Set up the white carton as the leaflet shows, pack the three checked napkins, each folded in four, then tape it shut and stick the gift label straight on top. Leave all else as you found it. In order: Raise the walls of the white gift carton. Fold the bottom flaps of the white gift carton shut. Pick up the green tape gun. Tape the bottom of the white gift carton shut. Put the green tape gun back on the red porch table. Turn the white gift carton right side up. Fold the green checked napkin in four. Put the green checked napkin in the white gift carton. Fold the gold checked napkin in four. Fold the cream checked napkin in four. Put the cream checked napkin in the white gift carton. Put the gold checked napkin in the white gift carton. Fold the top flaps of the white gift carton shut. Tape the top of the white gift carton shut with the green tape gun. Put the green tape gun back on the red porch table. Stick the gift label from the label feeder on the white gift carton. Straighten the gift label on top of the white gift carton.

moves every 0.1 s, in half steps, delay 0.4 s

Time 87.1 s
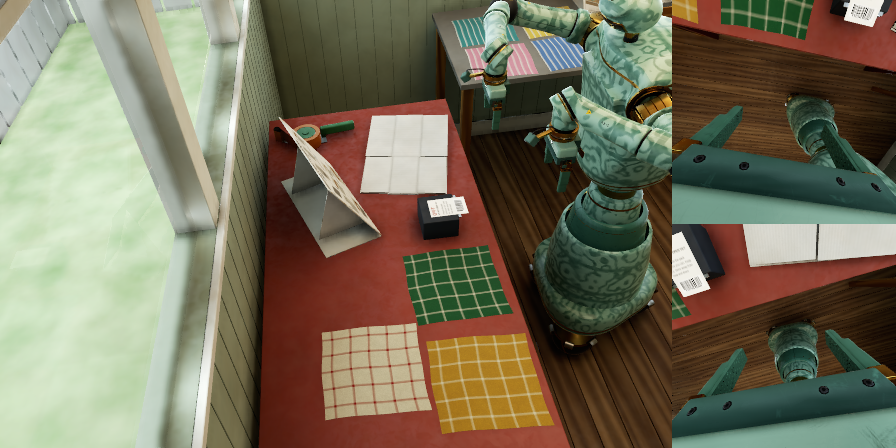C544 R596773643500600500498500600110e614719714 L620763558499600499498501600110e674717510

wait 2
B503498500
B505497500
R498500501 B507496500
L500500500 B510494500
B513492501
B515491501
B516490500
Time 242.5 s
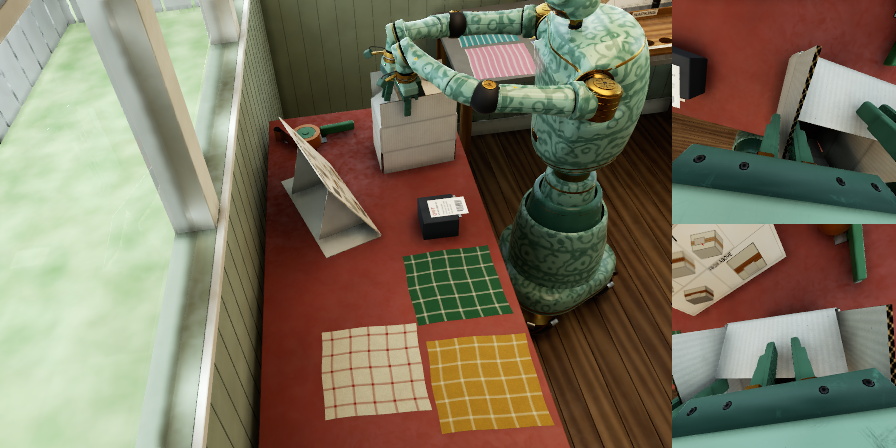C544 R516777689477595480481515597020e581743746 L531774662498600503482497598011e583731611

L543498508
L532498505
hold
L504500499
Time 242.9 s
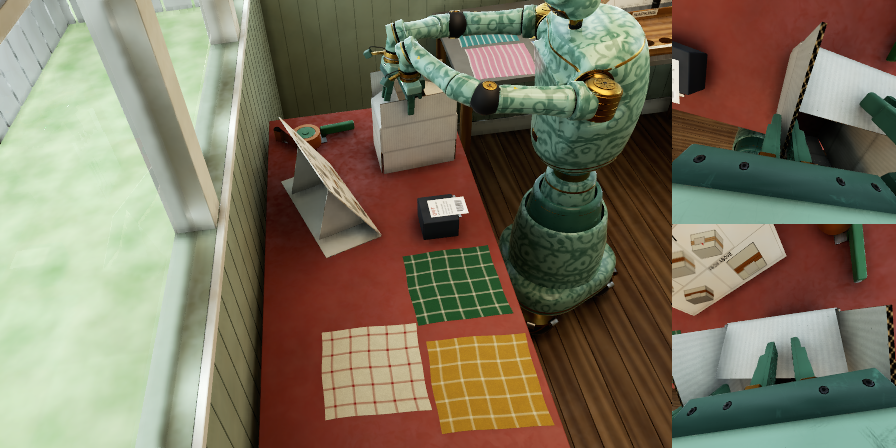C544 R516777689477595480481515597020e581743746 L535774663498600503482497598010e583731609

L502500501501500498490
hold
hold
L500498500500498500500
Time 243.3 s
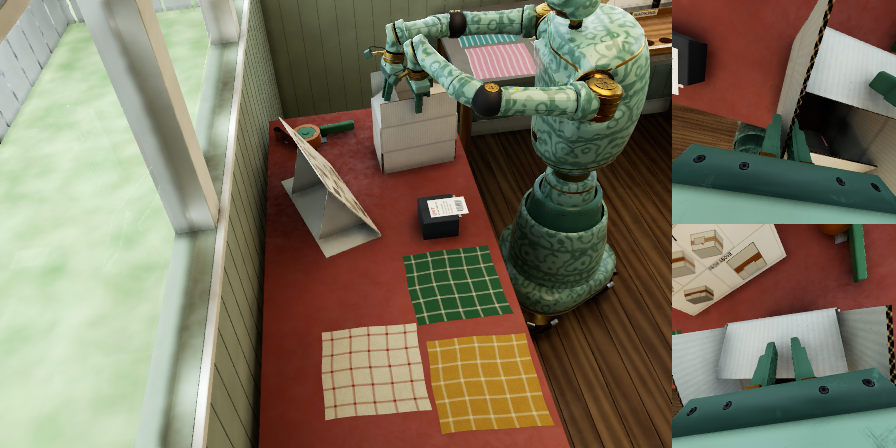C544 R516777689477595480481515597020e581743746 L540774664498600503482497598010e583730605

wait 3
R502506501501500498500
R504510501501500496500
R504514501501500496500
R502516501499500496500
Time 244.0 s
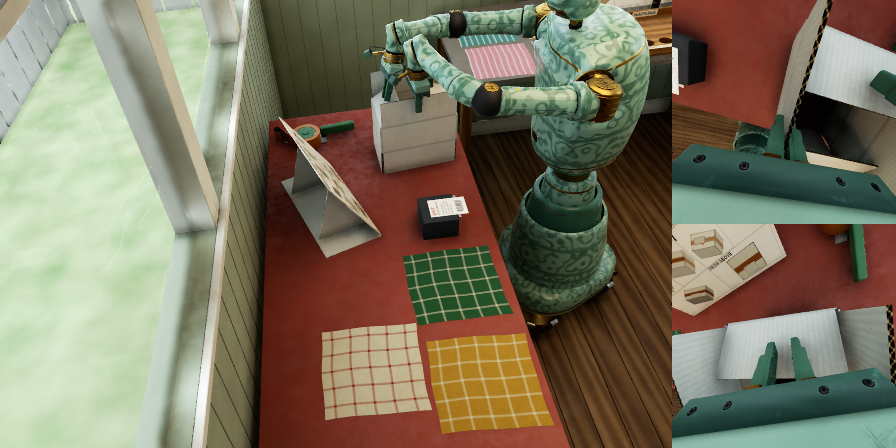C544 R516777689477595480481515597020e581743746 L540774664499600503482497598003e583730605

R502518501499500496500
R502518501502500494500
R500520500502500494500 L500500500
R498520499500500494500
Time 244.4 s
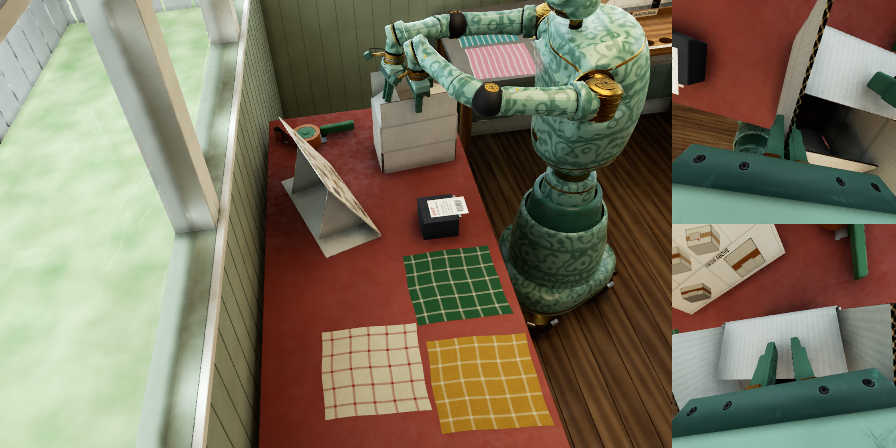C544 R517778689479596481481515597020e581744746 L540774664499600503482497598003e583730605

R500520500500500494500
R500516500502498494500
R500518500502498494500
R498518499500500494500
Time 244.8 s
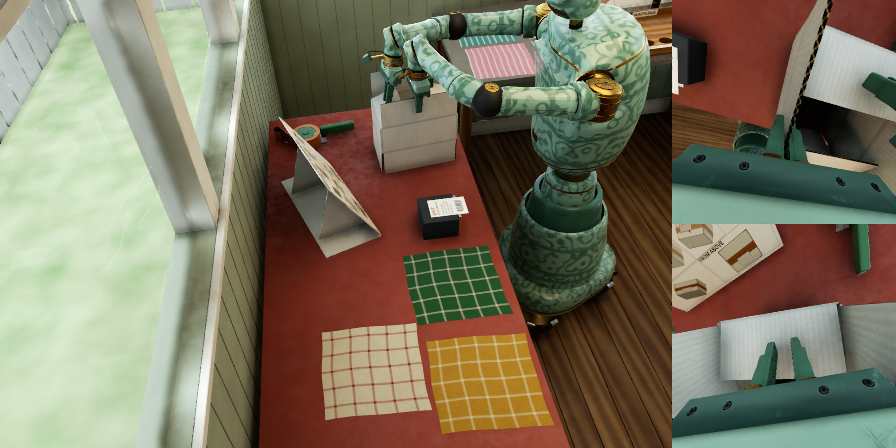C544 R517781689482597481482515597020e581744745 L540774664498600503482497598003e583730605

R498516499500500494500
R498516499
R498516499501500498500
R498514499
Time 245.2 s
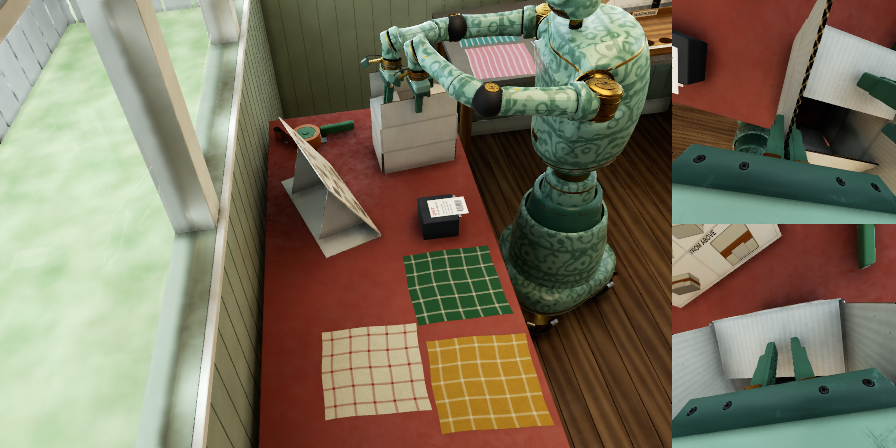C544 R517784689487598482482516597020e580745743 L540774664498600503482497598003e583730605

R496512499501498498500
R496514499
R496514499501500498500
R496514499502500499500
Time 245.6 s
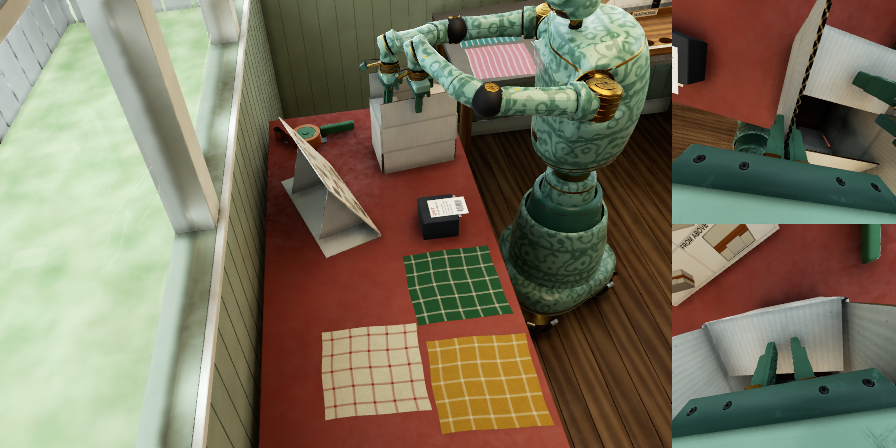C544 R517786689491598482482516597020e580746741 L540774664498600503482497598003e583730605

R496514499
R494514498
R494514498
R494512498
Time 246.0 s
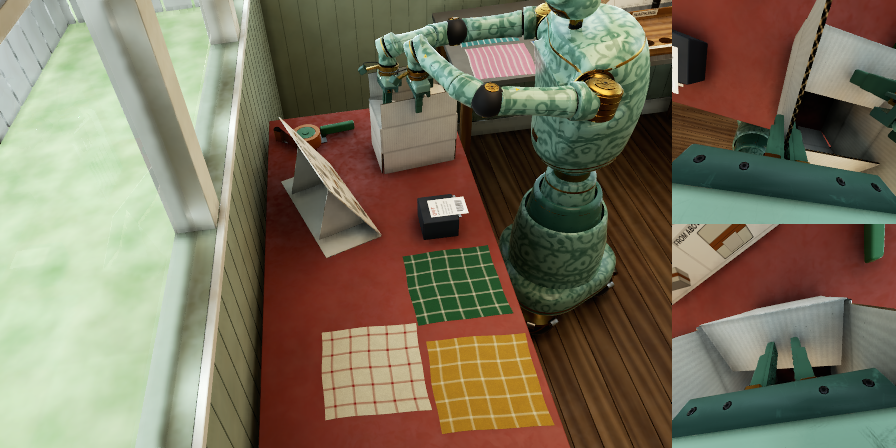C544 R517789689492598483482515597020e580746739 L540774664498600503481497598003e583730605

R494512498
R492514498
R492514498
R492512498498500499500
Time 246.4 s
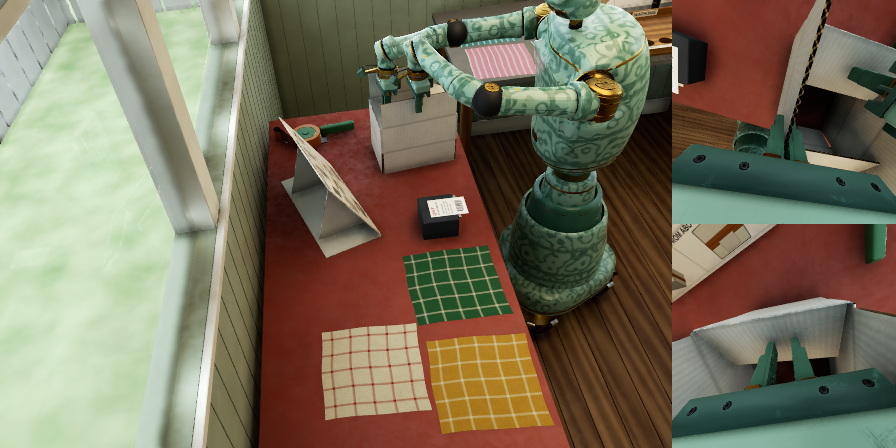C544 R516791689492598484481514597020e580747737 L540774664498600503481497598003e583730605

R492510498494500498500
R492510498492500498500
R492512498494500498500
hold
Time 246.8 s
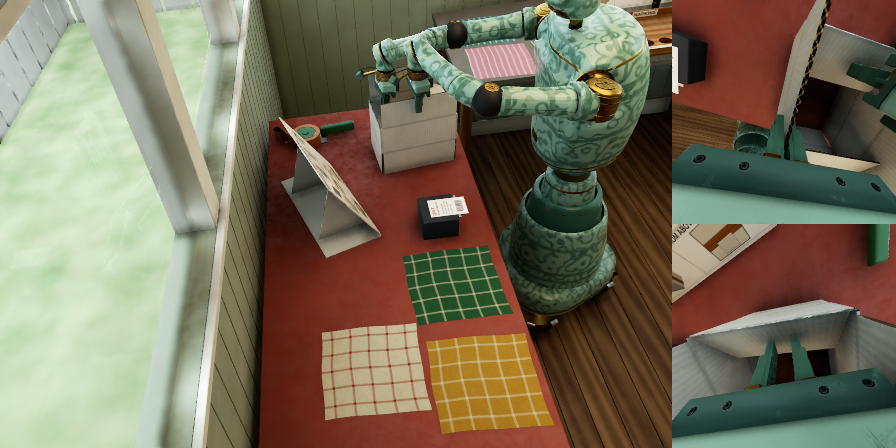C544 R514793688492598484481514597020e580748735 L540774664498600503481497598003e583730605

hold
R498502499
hold
hold
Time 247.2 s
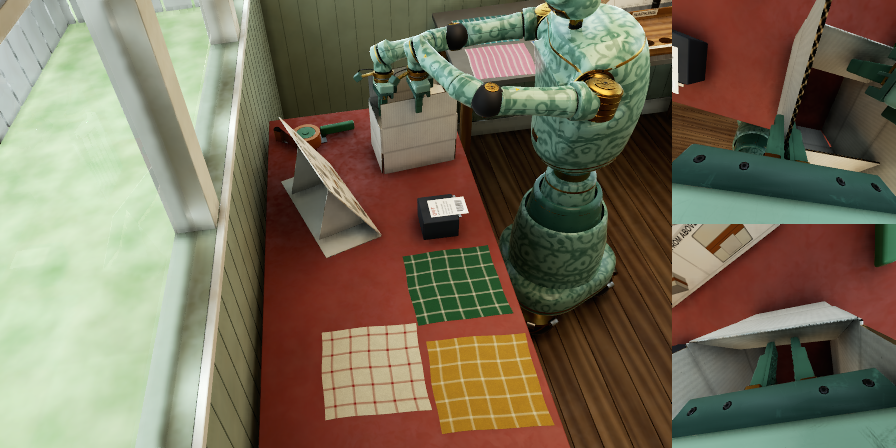C544 R513795688493598480482518597020e580748734 L540774664498600503481497598003e583730605

R506494500
R512488501498500501500
R514486502
R516484502498500499500
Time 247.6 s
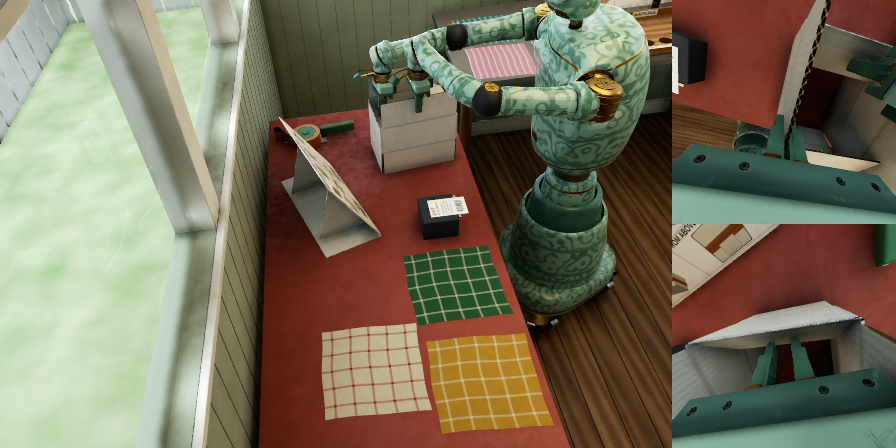C544 R513795688494598480482518597020e580748733 L540774664498600503481497598003e583730605

R512476503499500498500
R509466505499500496500
R507460504499500496500
R509460505501498496500
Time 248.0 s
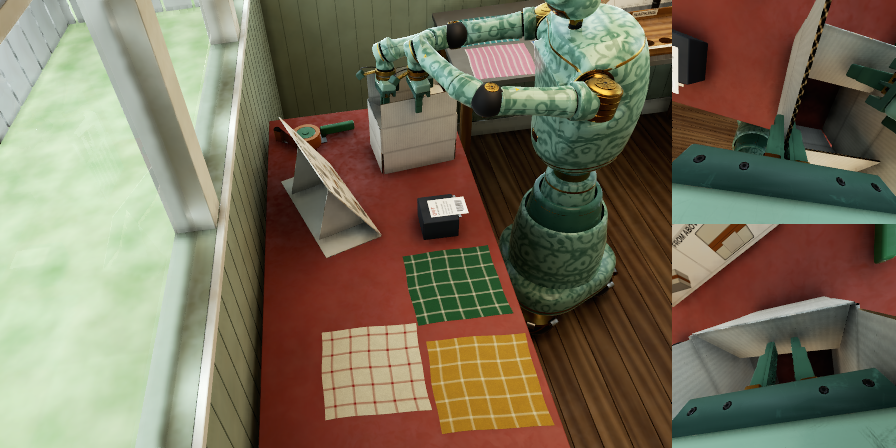C544 R515792688493598479482519596020e580749737 L540774664498600503481497598003e583730605

R519458505502498494500
R533456507500498492500
R538452511501498490500
R540456511503498490500
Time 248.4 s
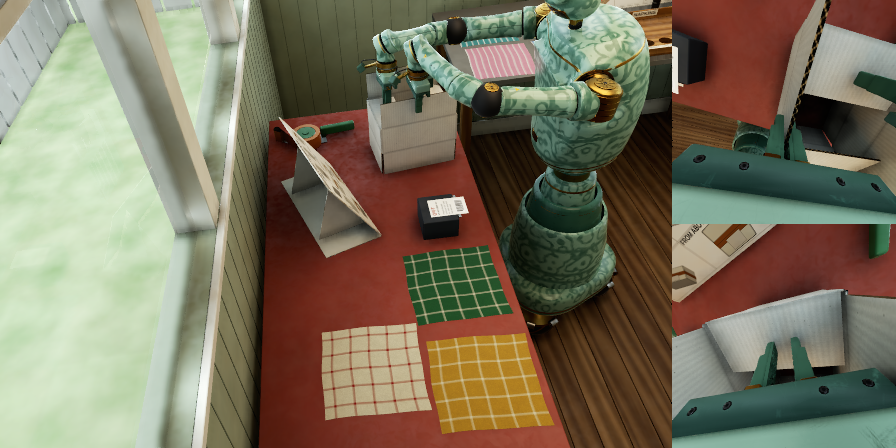C544 R517785689496598479482520596020e580745739 L540774664498600503481497598003e583730605

R549472510502500492500
R557490510502500494500
R561496511
R563498512501498496500
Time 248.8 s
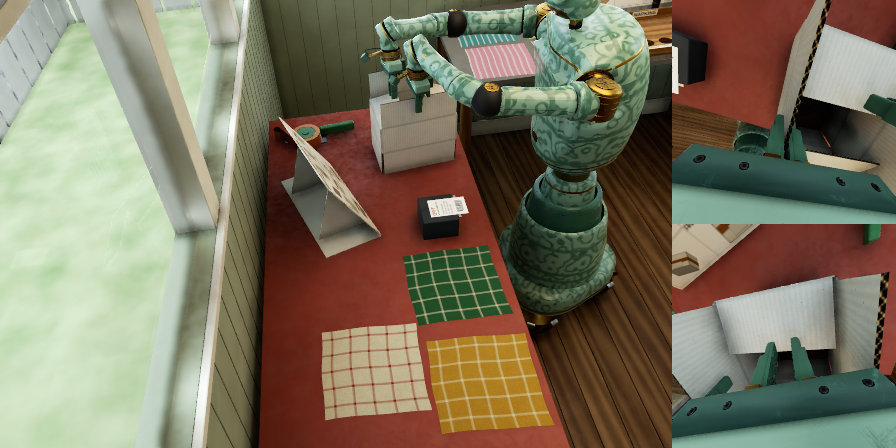C544 R524775691502598480482520596020e580740742 L540774664498600503481497598003e583730605

R564498510502498494500
R562496509502500494500
R563496512502500494500
R559498511
